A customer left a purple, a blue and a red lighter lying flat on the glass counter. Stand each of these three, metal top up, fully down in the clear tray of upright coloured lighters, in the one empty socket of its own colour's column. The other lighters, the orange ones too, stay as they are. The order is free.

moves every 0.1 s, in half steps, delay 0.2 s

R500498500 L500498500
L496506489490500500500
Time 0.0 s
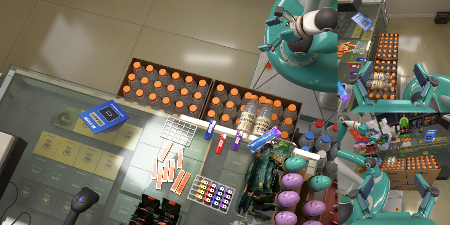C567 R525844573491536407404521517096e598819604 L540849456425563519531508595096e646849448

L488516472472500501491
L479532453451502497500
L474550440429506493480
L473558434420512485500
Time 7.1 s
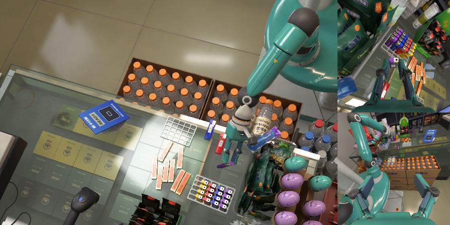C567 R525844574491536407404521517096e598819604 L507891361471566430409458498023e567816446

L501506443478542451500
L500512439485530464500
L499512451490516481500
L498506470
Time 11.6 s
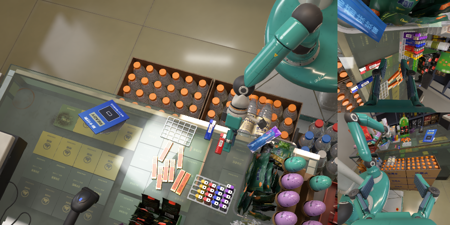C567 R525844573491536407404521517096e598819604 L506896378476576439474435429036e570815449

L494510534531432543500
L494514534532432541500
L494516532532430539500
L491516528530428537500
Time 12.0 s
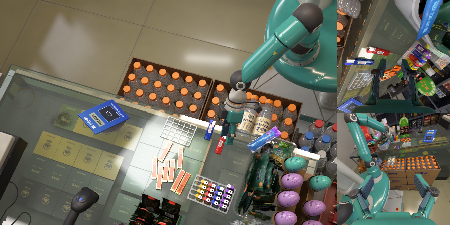C567 R525844573491536407404521517096e598819604 L505899386478581445534454418040e571814449

L492518522527430534500
L493520518526434530500
L496518509520450521500
L498514500512468512500
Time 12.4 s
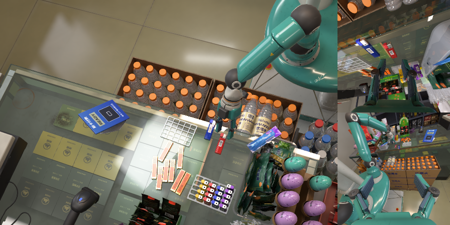C567 R525844574491536407404521517096e598819604 L503903392481586453581486443040e569815448

L500506498
L500500500500496500500
hold
hold
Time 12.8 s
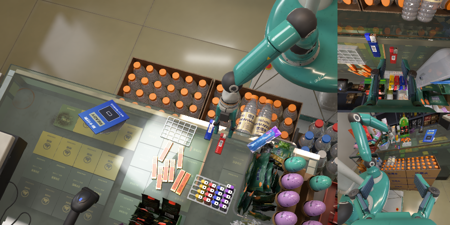C567 R525844573491536407404521517096e598819604 L503906393484589458594500466040e566816446

hold
L499514494
L498530488500500502494
L495536487
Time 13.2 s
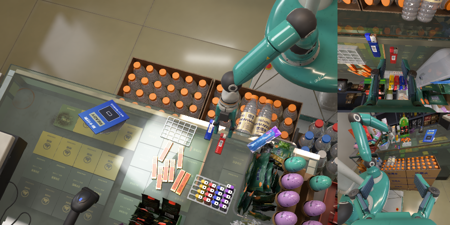C567 R525844573491536407404521517096e598819604 L502906393485589457594500466040e566816446

L495530487
L496522489
L497514493
L499506496
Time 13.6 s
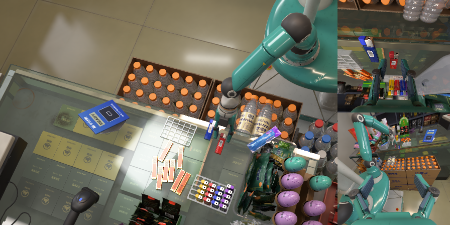C567 R525844573491536407404521517096e598819604 L501913390484589457594500466034e561818443

hold
hold
L502498500500502500477
hold
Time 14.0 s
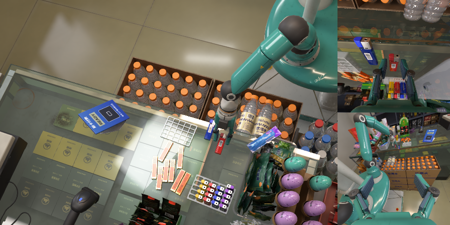C567 R525844574491536407404521517096e598819604 L501916389484589457594500466034e560819442

hold
hold
hold
hold
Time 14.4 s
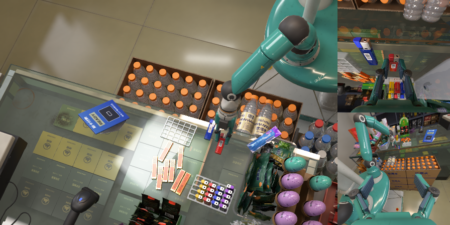C567 R525844573491536407404521517096e598819604 L501916389484589457594500465024e560819442

hold
hold
L500480498493510495500
L499462494486524490500
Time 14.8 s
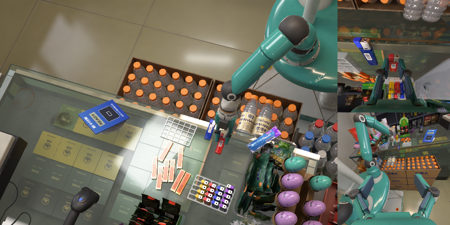C567 R525844573491536407404521517096e598819604 L501916389484589457594500465023e560819442

L500452490476544482500
L499452486468562473500
L498458480465568464500
L500464478462568461500
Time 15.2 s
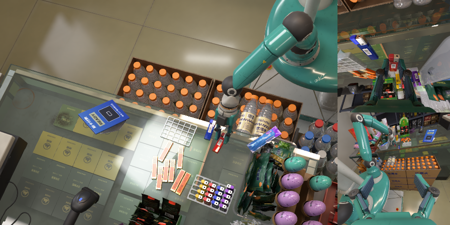C567 R525844574491536407404521517096e598819604 L501908388481585450582485444023e563818444

L499468476461566459500
L499472476461564455500
L499476472462562452500
L497480472462562450500
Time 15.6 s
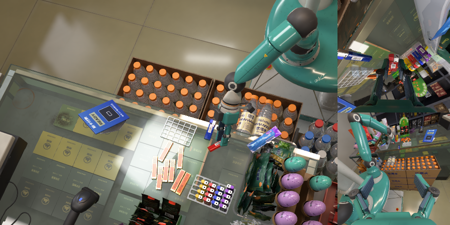C567 R525844574491536407404521517096e598819604 L501901383477575438536448423023e566816446

L498482470462560448500
L498484470461558446500
L496488470461556444500
L496490468460554442500
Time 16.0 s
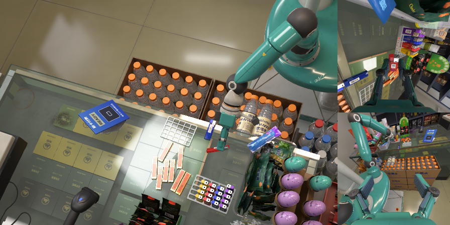C567 R525844574491536407404521517096e598819604 L500897377473566430477425439023e566816446

L496490466460552442500
L495492464460550442500
L495496462462550440500
L494498458462548438500
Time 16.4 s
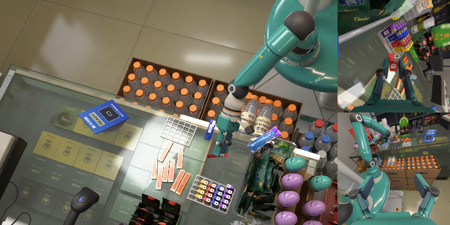C567 R525844574491536407404521517096e598819604 L499895369469556423428434480023e564817445

L493500454459546437500
L491504451462544438500
L485512446470534451500
L483516444479522467500
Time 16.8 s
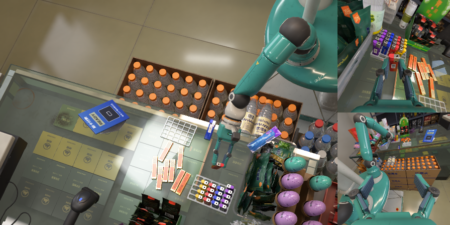C567 R525844574491536407404521517096e598819604 L497896360466548419406476525023e561820441

L486516458489512484500
L491510475
L498502488
hold
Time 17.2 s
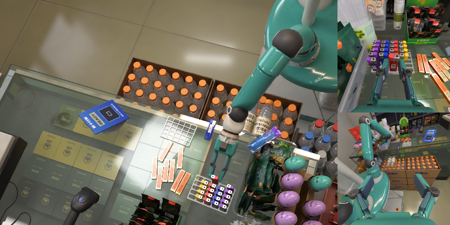C567 R525844573491536407404521517096e598819604 L494900350464545418409501541023e555825434

hold
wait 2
L500500500
L500504500
L500508500502498500500
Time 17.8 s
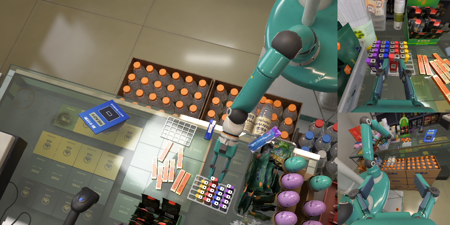C567 R525844573491536407404521517096e598819604 L494900349464545418409500540023e555826433

L500510500
L500508500
L500508502
L500508500
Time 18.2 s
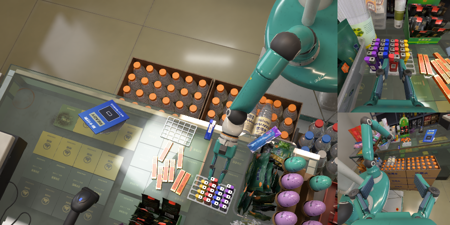C567 R525844573491536407404521517096e598819604 L494902349465546418408500540023e554827432

L500510500
L502508500
L502508500
L500506500
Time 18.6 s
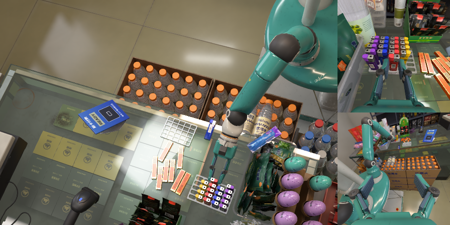C567 R525844573491536407404521517096e598819604 L494904349465546419408500540023e553828431

L500502500
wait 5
L500502500
hold
L500498500
hold
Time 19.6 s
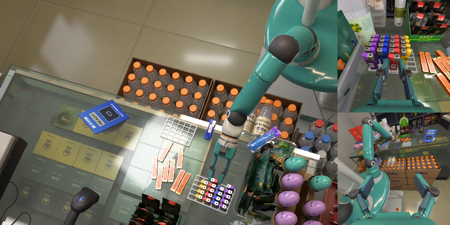C567 R525844574491536407404521517096e598819604 L494905349465545418408500540023e552828431

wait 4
L502498500500500500510
hold
hold
hold
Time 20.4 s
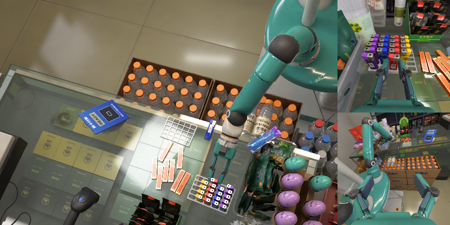C567 R525844573491536407404521517096e598819604 L494905349465546418408500540023e552828431

hold
hold
hold
L505492513
L510484531
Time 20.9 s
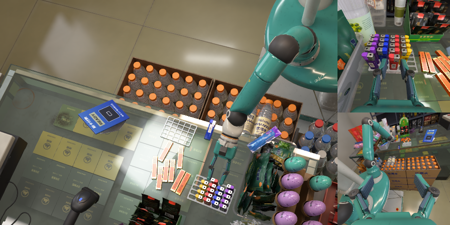C567 R525844573491536407404521517096e598819604 L494906349465546418408500540033e552828431

L512478553509490517500
L513478569524476538500
L510482573533464553500
L508486572536458558503
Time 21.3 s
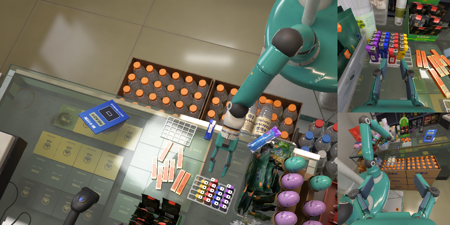C567 R525844573491536407404521517096e598819604 L496902358465547419407490535033e555825435

L505490568538454562500
L502492565540452561503
L500494561540450561500
L499496559538450560500
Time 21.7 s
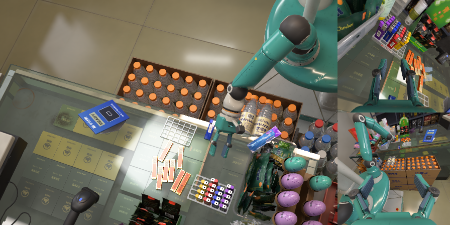C567 R525844573491536407404521517096e598819604 L497900373468554422416445497037e561819442

L501498557538448558500
L500498555540448558500
L498500553539446556503
L496502552541444553500
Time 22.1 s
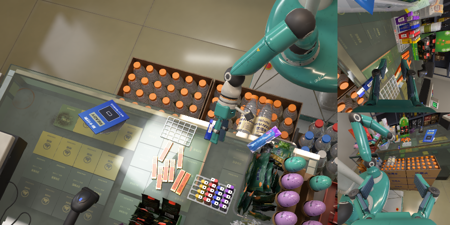C567 R525844573491536407404521517096e598819604 L497899386471562427457423453037e565816446

L495502550540442551500
L497502547540440547500
L499504545539440545500
L496506544539438543500
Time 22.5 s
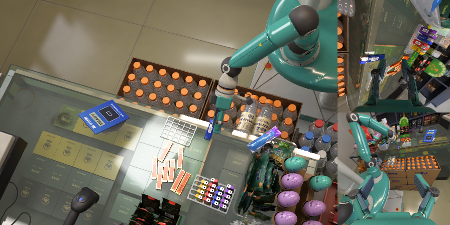C567 R525844573491536407404521517096e598819604 L497900397474571435513436424040e568815448

L495508540538434539500
L495510538538434538500
L496512531537434534500
L497514525534434528500
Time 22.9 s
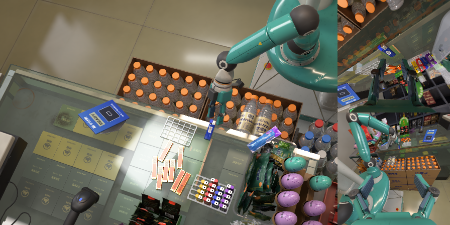C567 R525844574491536407404521517096e598819604 L496902406479581446565470430040e568815448

L497514515526448519500
L497514505517466513500
L500508500507484507500
L500500500502494502500
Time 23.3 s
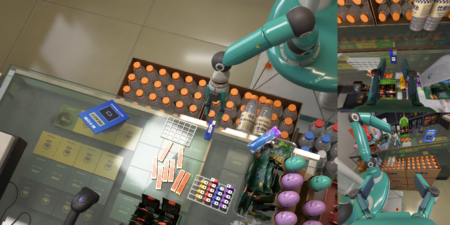C567 R525844573491536407404521517096e598819604 L495905411484589456592497461040e565816447

hold
hold
hold
hold
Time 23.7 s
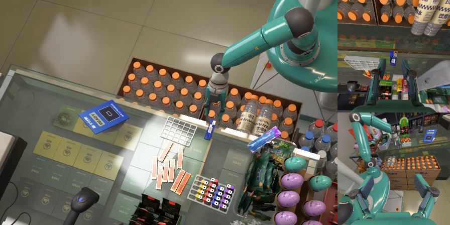C567 R525844574491536407404521517096e598819604 L494906411485589458594500466040e564816447

hold
L502496498
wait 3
L499514494500502500500
L498530488500502500495
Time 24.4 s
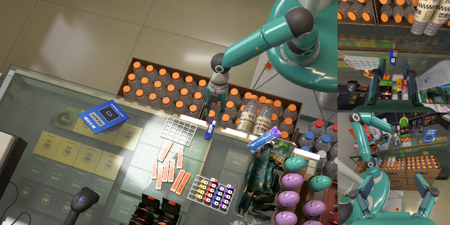C567 R525844573491536407404521517096e598819604 L495906411485589457594500466040e564816447

L495536485
L495530487
L496522491
L498514492
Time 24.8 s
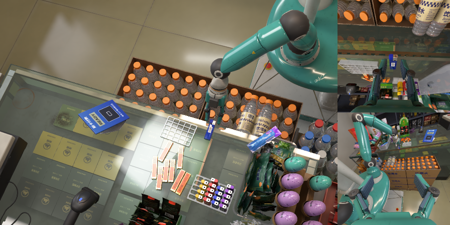C567 R525844573491536407404521517096e598819604 L494912408485589458594499465035e560818446

hold
hold
hold
L500498500500500502477
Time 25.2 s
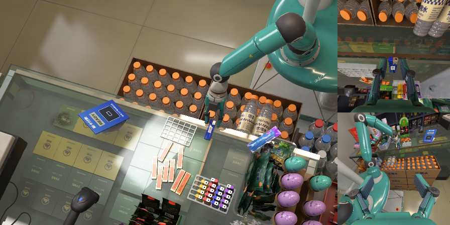C567 R525844573491536407404521517096e598819604 L493915407485589458594500465035e558819444

hold
hold
hold
hold
hold
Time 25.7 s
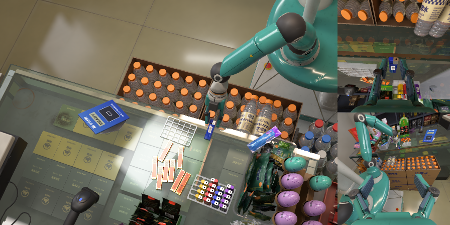C567 R525844573491536407404521517096e598819604 L493915407484589458594500465027e558819444

hold
hold
hold
hold
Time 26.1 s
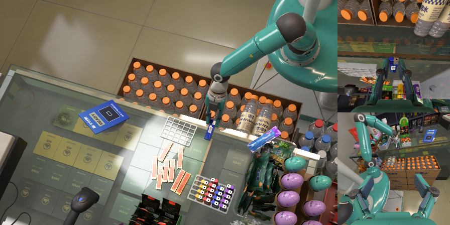C567 R525844573491536407404521517096e598819604 L493915407484589458594500465023e558819444

L502480498493512497500
L503462493484528493500
L505452485475548485500
L507450474465562478500
L508454466457568469500
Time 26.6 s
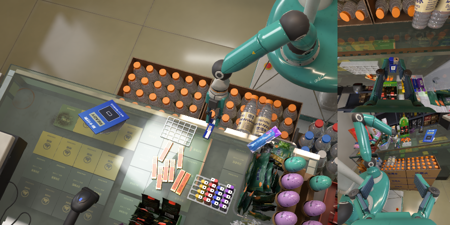C567 R525844574491536407404521517096e598819604 L494910406481586453588494452023e561818446

L511460461454568464500
L512466459456564460500
L512470457455562456500
L512474455454560452500
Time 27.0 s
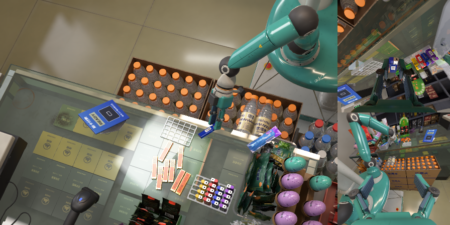C567 R525844574491536407404521517096e598819604 L495901398473575440549457424023e567815448

L511476453454556450500
L511478453455554448500
L511480451455552446500
L513484449455550444500
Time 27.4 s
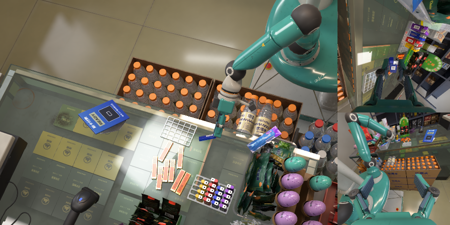C567 R525844574491536407404521517096e598819604 L498896389469563429493424435023e569815448

L513486449456548439500
L512488447455546437500
L510488445455544437500
L509492443457542435500
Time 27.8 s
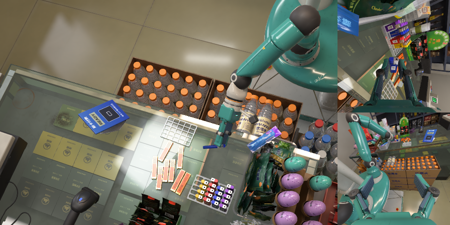C567 R525844573491536407404521517096e598819604 L500893377467553422440424474023e568815448

L509494439457540435500
L508498435457540433500
L505504432459536435500
L501510429468528449500
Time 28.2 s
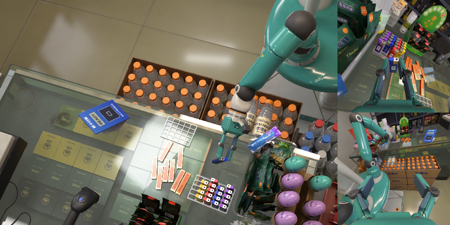C567 R525844574491536407404521517096e598819604 L502892365464543417410461519023e565817445

L495514432479518465500
L494512450491508483500
L495508473497502496500
L496504489
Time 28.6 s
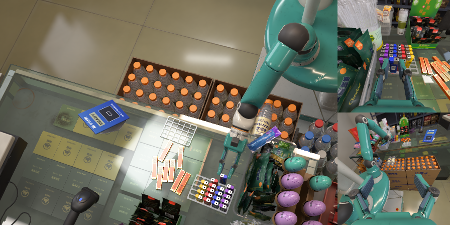C567 R525844573491536407404521517096e598819604 L502895349463538415408500540023e559823436

hold
L500498500
hold
hold
hold
